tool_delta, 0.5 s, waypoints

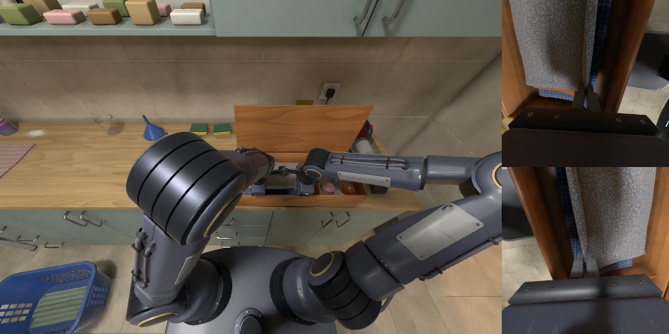R 189 593 346, -1 98 21, 7 -21 98, 5. L 24 593 345, 0 98 21, 0 21 -98, 5. Base. Head 0 53. Camera 651, 0 80 61, 100 0 0

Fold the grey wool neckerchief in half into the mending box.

R500499500500499500515 L500501500499500500515 B500500500
